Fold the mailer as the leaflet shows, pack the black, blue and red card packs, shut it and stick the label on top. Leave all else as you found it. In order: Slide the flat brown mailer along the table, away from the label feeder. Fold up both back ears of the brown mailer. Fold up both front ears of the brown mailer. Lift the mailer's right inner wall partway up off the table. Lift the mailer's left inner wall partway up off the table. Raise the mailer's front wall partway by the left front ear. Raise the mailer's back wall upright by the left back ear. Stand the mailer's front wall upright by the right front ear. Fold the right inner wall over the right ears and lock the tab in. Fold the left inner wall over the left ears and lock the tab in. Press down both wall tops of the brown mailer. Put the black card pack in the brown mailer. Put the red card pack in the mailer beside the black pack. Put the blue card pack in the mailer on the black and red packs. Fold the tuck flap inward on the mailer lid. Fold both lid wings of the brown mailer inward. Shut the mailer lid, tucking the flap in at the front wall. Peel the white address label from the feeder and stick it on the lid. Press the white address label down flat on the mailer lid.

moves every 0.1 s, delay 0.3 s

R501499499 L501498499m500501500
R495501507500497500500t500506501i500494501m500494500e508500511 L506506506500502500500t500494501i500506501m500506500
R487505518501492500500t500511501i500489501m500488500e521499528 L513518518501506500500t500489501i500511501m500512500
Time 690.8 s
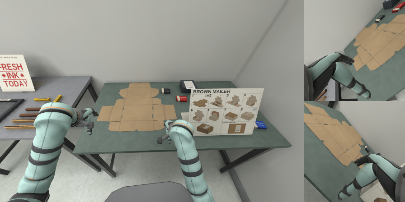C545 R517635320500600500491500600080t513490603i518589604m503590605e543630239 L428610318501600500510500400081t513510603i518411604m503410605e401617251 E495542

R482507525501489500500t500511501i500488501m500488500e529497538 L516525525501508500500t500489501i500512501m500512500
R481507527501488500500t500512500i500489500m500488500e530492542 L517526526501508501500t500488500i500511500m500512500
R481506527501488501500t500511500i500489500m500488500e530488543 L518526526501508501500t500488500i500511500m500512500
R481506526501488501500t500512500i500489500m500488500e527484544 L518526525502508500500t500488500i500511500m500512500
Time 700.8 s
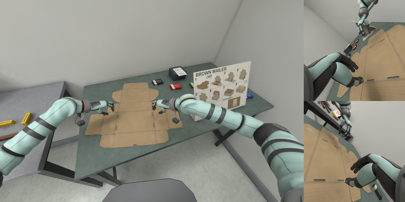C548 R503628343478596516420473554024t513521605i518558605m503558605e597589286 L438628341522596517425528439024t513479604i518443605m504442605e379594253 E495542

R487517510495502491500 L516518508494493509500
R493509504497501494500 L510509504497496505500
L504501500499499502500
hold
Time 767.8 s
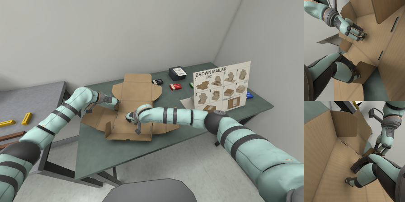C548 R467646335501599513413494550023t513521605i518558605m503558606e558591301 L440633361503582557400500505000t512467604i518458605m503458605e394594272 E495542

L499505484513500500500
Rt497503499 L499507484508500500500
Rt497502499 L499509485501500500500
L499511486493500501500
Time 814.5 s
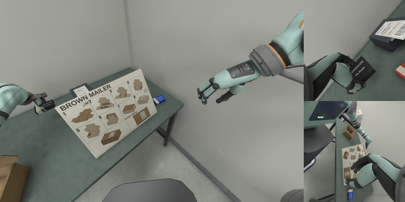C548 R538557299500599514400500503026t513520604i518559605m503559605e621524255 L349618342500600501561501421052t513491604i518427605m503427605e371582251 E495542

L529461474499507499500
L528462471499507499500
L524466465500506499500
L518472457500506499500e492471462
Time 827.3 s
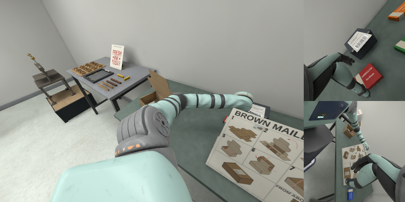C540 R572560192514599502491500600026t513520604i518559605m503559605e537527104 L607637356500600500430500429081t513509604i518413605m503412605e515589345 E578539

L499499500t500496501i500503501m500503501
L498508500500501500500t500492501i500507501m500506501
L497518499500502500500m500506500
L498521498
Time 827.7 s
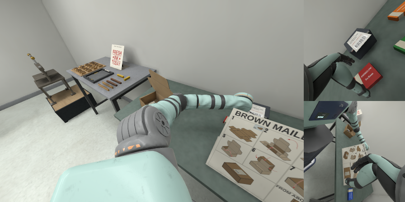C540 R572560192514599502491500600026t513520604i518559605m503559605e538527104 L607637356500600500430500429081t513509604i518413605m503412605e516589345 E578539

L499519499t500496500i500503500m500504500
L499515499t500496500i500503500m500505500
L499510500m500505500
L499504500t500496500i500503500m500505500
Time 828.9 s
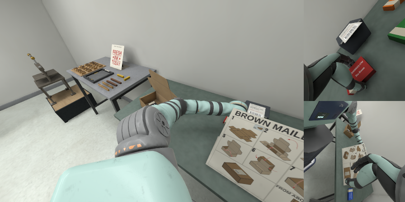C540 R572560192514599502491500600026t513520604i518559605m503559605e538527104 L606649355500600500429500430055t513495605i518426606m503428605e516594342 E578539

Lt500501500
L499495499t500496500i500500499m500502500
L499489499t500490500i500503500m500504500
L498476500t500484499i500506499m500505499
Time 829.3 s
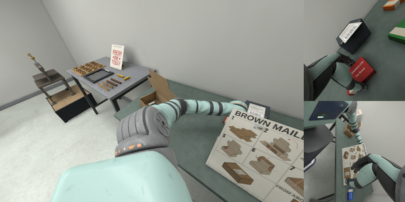C540 R572560192514599502491500600026t513520604i518559605m503559605e538527104 L606649355500600500429500430056t513496605i518428606m503427605e516594342 E578539

L497462500t500487499i500507500
L490455502500502500500t501486499i499510500m500507499e491480516
L481454504500503500500
L474455506500504500500
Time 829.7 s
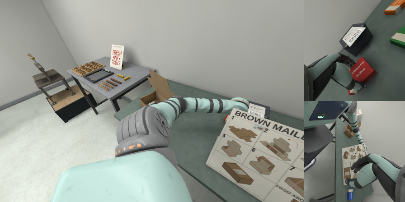C540 R572560192514599502491500600026t513520604i518559605m503559605e538527104 L606644355500600500429500430053t513494605i518429605m503428606e515592344 E578539

L469456507500506500500i500509499
L466458507500506501500
L465458508500506501500
L465458508499506500500
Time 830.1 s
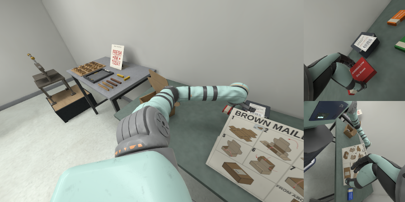C540 R571560192514599502491500600026t513520604i518559605m503559605e538527104 L597622357501600500425501434052t513493605i517429606m503429605e507583352 E578539

L465457508499506500500
L464458508499506501500
L462460507500506501500
L464468502500505501500e464460495
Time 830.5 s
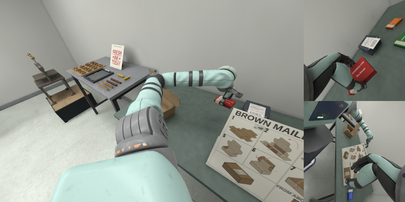C540 R572560192514599502491500600026t513520604i518559605m503559605e538527104 L583604361501600500419501441052t513494605i518430605m503429605e492568359 E578539

L467478497499505501500e469500496
Re500499500 L465484498499505500500e469527498
L458488498500505500500t499486499
L450491496500506500500
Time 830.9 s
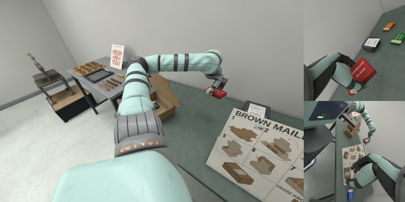C540 R572560192514599502491499600026t513520604i518559605m503559605e538527104 L568589363500600500414500448052t513494605i518430605m503429605e475547359 E578539

L445495494500506501500
L445496493500505501500
L446496492500505501500
L446496493500506501500
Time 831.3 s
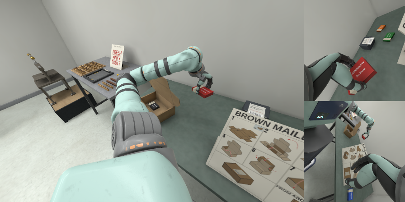C540 R572560192514599502491499600026t513520604i518559605m503559605e538527103 L548585361501600500410501456052t513494605i518430605m503429605e459563356 E578539

L446498494500506501500
L446501496499504501500
L450510502
L454521508500499501500
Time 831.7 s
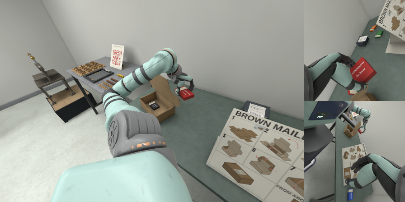C540 R572560192514599502491499600026t513520604i518559605m503559605e539527104 L528584359501600500407501463052t512494605i518430605m503429605e441575346 E578539

L462530515500496501500e488533465
L470537521499493501500e499536470
L478540526499492501500e507534477
L484540530500492501500e514532483
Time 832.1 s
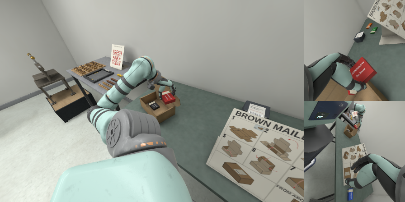C540 R572560192514599502491499600026t513520604i518559605m503559605e539527104 L504591360501600501406501465052t512494605i518430605m503429605e427586330 E578539

L489539533500492501500e519529490
L492538533500493500500e522526494
L494534530501493500500e522522497
L495528525501494501500e519516499
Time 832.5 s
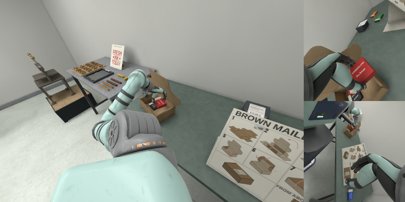C540 R572560192514599502491499600026t513520604i518559605m503559605e539527104 L495607371501600500410500456052t512494605i518430605m503429605e430601319 E578539

L497516514t501486499
hold
L499499500
hold
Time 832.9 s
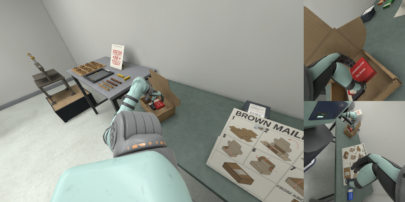C540 R572560192514599502491500600026t513520604i518559605m503559605e539527104 L493622384500600499415500448052t512494605i518430605m503429605e439610318 E578539

L500500500
L503510502
L505521504
L504527503500499500500
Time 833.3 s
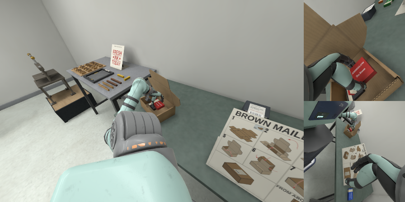C540 R572560192514599502491500600026t513520604i518559605m503559605e539527104 L492623385500600500415500447052t512494605i518430605m503429605e440611318 E578539

L503527501e515516489
L501527499e515515488
L500526499e512511489
L500521499e509508492
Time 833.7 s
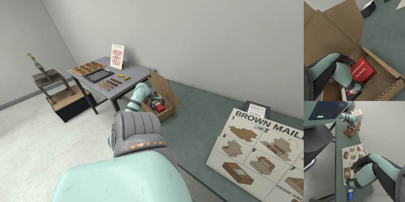C540 R572560192514599502491500600026t513520604i518559605m503559605e539527104 L494632386500600500416500446052t512494605i518430605m503429605e444615316 E578539

L500517500
L500513500
L499509499
L499504499
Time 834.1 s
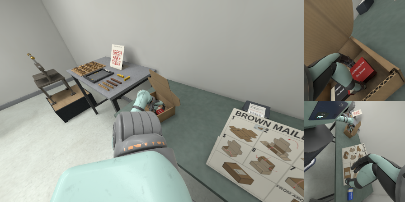C540 R572560192514599502491500600026t513520604i518559605m503559605e539526104 L494645386500600500416500446052t512494605i518430605m503429605e449620311 E578539

L499502499
hold
L499502500
R501500502t500496500i499503500m500503500 Lt502488500i500507500m500505500
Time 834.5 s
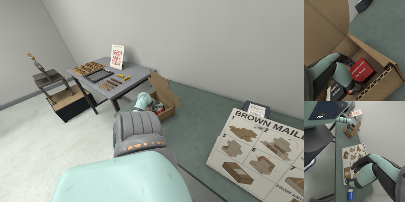C540 R572560192514599502491499600026t513520604i518559605m503559605e539527104 L495648387500600500416500446052t512494605i518430605m503429605e451622310 E578539

R514509509500505501500t500491500i499509500m500509500 Lt501496500i500502500m500502500
R530519517500510501500t500486500i500514500m500514500 Lt500501500i500499500m500499500
R538524521501512501500t500483500i500517500m500517500 Li500499500m500499500
R539526521501512501500t500481500i500518500m500518500 L499499500t500502500i500499500m500498500
R537526521501513501500t500484500i500514500m500515500e531507519 L498484499t500502500i500498500m500498500
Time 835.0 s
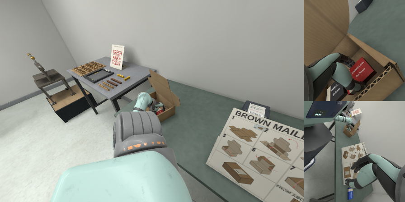C540 R575562193513599501495499600032t513517604i518562605m503562605e542527105 L495648387500600500416500446052t513494605i518429605m503429605e451622310 E578539

R537525520501513501500 L496467498t500505500i500494500m500494500
R537525519501512501500i500503499 L495459497t500507500i500492500m500492500e484487512
R537526519501513500500i500501500 L495459496t500505500e484486513
R537527519501513500500 L494459493e481483511
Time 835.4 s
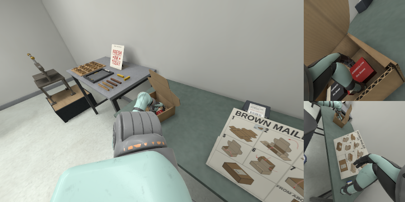C540 R589572201510599500511499599070t513499604i518582606m503580606e556531113 L494648386500600500416500446056t512496604i518428605m503427605e449621310 E578539

R537528519501512501500 L491460488m501499500e478481506
R536530517501513501500 L487465479e474482497
R535531515501513500500 L484470470e472484487
R534531514501512500500 L484475469e475487484
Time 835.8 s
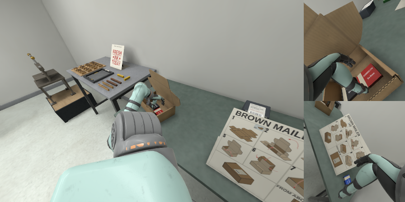C540 R606584210507600499530499595080t513492604i518587605m503587606e569536123 L493630385500600500416500446070t512502605i518420605m503420605e442614315 E578539

R534532514501513500500 L486480473
R535533515501513500500 L492489484
R535533515501513501500
R535533515501513501500
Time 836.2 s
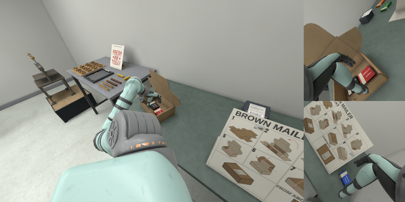C540 R624600218504600499549499587080t513492604i518587605m503587605e578544135 L486615373500600501416500446071t512502604i518420605m504419605e430607311 E578539

R534533515501512500500
R531534513501511500500
R527536511501510500500
R518535507500507499500
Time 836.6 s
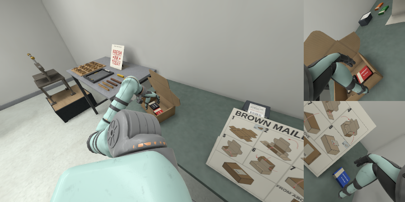C540 R640616225501600499565500576080t513492604i518587605m503587605e584554149 L485612369500600500416500446071t512502604i518420605m504419605e427605308 E578539

R508532502500504499500
R502520499e498511510
L499498498
R499499499
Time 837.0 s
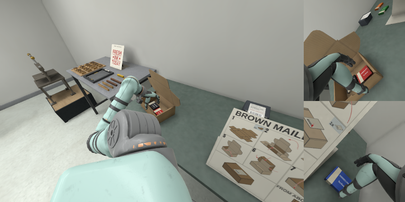C540 R651630230499600500574501567080t513492604i518587605m503587605e585566164 L484612369500600500416500446071t512502604i518420605m504419605e427605308 E578539

hold
R499499499t500504501i500497501m500498500
R499508496500499500500t500507501i500495501m500496500
R498518494m500496500
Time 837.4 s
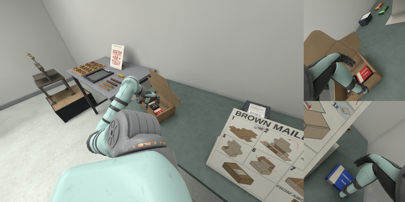C540 R652637230500600500576500565080t513492604i518587605m503587605e585569167 L484612369500600500416500446071t512502604i518420605m504419605e427605308 E578539

R498521495i500497500m500496500
R499519497t500503500i500497500m500495500
R499514499
R499509499t500503500i500497500m500495500
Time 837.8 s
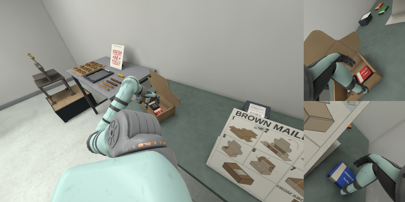C540 R652642229500600500575500566073t513497605i518583606m503584605e584572167 L484612369500600500416500446071t512502604i518420605m504419605e427605308 E578539

R499504499m500495500
Rt500502500i500498500m500495500
Rt500502500i500498500m500495500
Rt500502500i500498500m500495500
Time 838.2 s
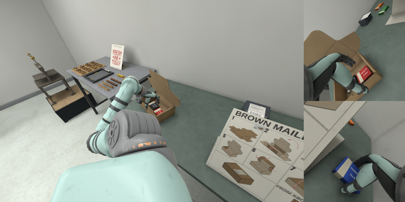C540 R652648229500600500575500566067t513500605i518580606m503579605e583577169 L484612369500600500416500446071t512502604i518420605m504419605e427605308 E578539

Rt500502500i500498500m500495500
Rt500502500i500498500m500495500
Ri500498500m500495500
Rt499497500i500498500m500500499
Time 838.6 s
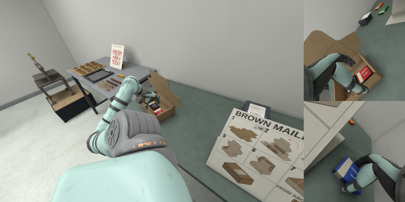C540 R652649229500600500575500566059t513503605i518577606m503573605e583577170 L484612369500600500416500446071t512502604i518420605m504419605e427605308 E578539

Ri500498500m500501500
R499498499i500498500
R499494499t500498499i500498499
R499488499t500498500i500498500
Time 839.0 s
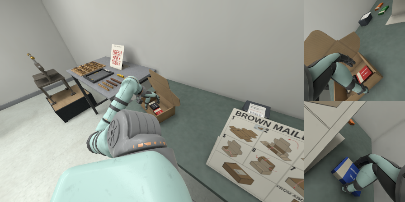C540 R652649229500600500575500566057t513502605i518574606m503570605e583577170 L484612369500600500416500446071t512502604i518420605m504419605e427605308 E578539

R499474498i500497500
R497462497i500495500
R488458491500502500500t500499500i500496500e505465473
R478460485500505500500t500498500i500496500
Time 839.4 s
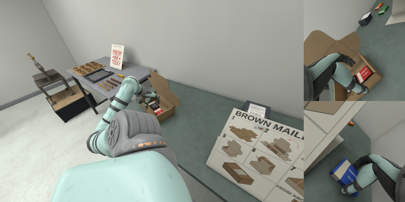C540 R652646229500600500575500566059t512499605i517572605m503571606e583576168 L484612369500600500416500446071t512502604i518420605m504419605e427605308 E578539

R468464483500507501500i500495500
R461468484500508501500i500495500
R457470491500508501500t500499500i500495500
R455472499500509501500t500499500i500494500
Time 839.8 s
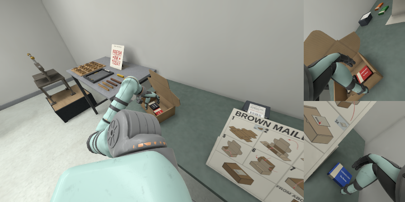C540 R645628224501600500579500562059t512497605i517567606m503571606e585561157 L484613369500600500416500446071t512502604i518420605m504419605e427605308 E578539

R454473505500509501500i500494500
R455473508500508501500t500499500i500494500
R460477507500507501500i500494500
R467481505500506501500i500494500
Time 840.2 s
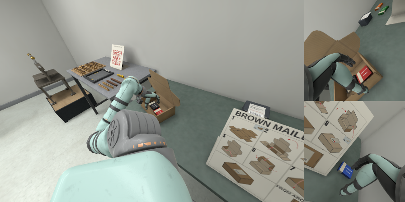C540 R627616222501600500586499551057t512496605i517560606m503571606e582550144 L485612369500600500416500446071t512502604i518420605m504419605e427605309 E578539

R480489503t500499500i500494500
R493495501i500494500
Ri500494500
Rt500499500i500493500
